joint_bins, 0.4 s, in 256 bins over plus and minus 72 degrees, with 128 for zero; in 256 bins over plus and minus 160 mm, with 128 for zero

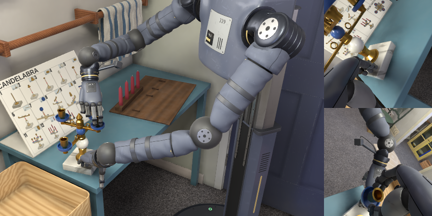R joints 38 40 -47 98 76 -68 -40, 496 -137 221, 0 -1 -100, 22 97 -1, 31, tips 15 23 124, 24 70 125, 6 70 125, -10 40 64, -21 39 58. L joints 33 0 -42 47 67 -48 -78, 533 -66 36, 11 -14 -98, -11 98 -16, 96, tips 15 12 123, 21 -106 124, 4 -106 125, -13 -107 122, -28 -104 102. Torso joints 848. Base. Camera 735 935 882, -36 -79 -49, -91 40 3

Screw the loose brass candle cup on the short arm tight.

150 110 115 92 151 84 47 84 128 128 128 128 128 128 128 128 128 128 128 129 128 128 128 128 128 128 128 128 128 128 255 128 128 128 128 128 128 128 128 128 128 128 128 128 128 128 128 128 128 128
